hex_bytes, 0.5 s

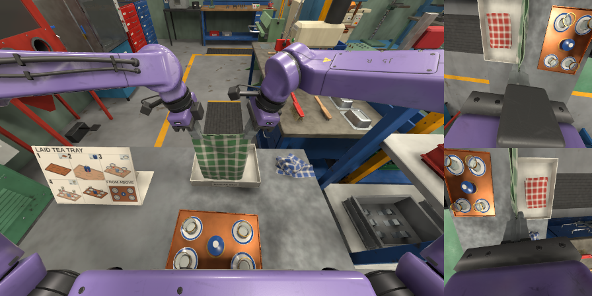R 81 328 331, -24 96 12, -13 -15 98, 3. L -76 328 331, 21 97 12, -13 15 -98, 3. Base. Head 0 50. Camera 1542, 0 77 64, 100 0 0

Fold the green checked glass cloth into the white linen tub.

7EC7FA800800800800FE98087FF7F6800800800FFC7FB800807800800
